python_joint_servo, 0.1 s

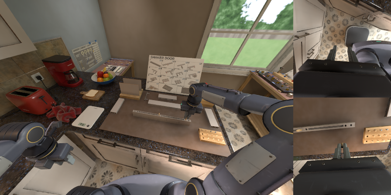R joints 17 18 19 97 -28 68 27, 446 -282 1079, 0 0 -100, -26 -97 0, 6. L joints -9 -31 -15 127 -28 82 0, 201 329 1127, 0 0 -100, 0 -100 0, 36. Torso joints 577. Base. Head -2 41. Camera 55 -3 1599, 75 -3 -66, -4 -100 0
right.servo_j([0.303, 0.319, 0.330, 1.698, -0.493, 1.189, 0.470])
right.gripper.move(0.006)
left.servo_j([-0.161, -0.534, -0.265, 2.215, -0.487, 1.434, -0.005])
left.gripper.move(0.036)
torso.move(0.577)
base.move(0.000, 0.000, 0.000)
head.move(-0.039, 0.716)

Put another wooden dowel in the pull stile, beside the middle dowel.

right.servo_j([0.185, 0.428, 0.344, 1.602, -0.521, 1.228, 0.596])
right.gripper.move(0.000)
